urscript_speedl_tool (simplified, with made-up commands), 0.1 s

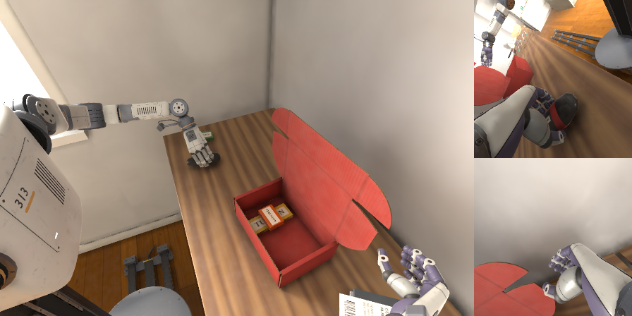R 286 489 218, -1 28 96, 100 0 1, 32, tips 15 23 124, 21 70 125, 4 71 126, -12 71 122, -27 73 109. L -182 705 737, 29 95 10, -25 -2 97, 53, tips 15 -13 124, 21 -81 125, 4 -82 125, -13 -76 122, -28 -78 109. Camera 735, -4 69 72, 100 6 0

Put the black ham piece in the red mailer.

right: speedl(in_tool([0.000, 0.000, 0.000, 0.00, 0.00, 0.00]), a=5)
right: rq_move(169)
right: set_thumb([0.000, 0.000, 0.000])
right: set_index([0.000, 0.000, 0.000])
right: set_middle([0.000, 0.000, 0.000])
right: set_ring([0.000, 0.000, 0.000])
right: set_little([0.000, 0.000, 0.000])
left: speedl(in_tool([-0.114, -0.189, -0.046, 0.00, 0.00, 0.00]), a=5)
left: rq_move(152)
left: set_thumb([0.000, 0.000, 0.000])
left: set_index([0.000, 0.000, 0.000])
left: set_middle([0.000, 0.000, 0.000])
left: set_ring([0.000, 0.000, 0.000])
left: set_little([0.000, 0.000, 0.000])
